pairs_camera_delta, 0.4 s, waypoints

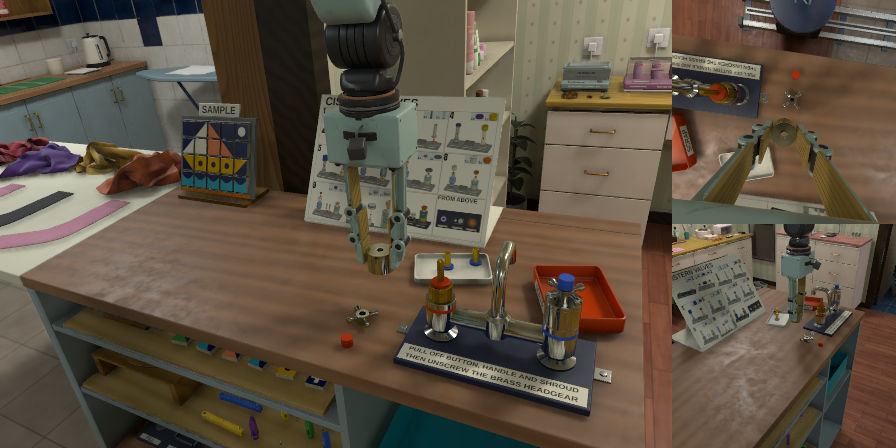R 73 43 840, 10 89 44, -88 -12 45, 44. Camera 1399, -10 -88 -46

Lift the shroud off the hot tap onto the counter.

position x=-1 y=+53 z=+39 rotation rx=+1.1 ry=-0.2 rz=+0.0 grip=-9
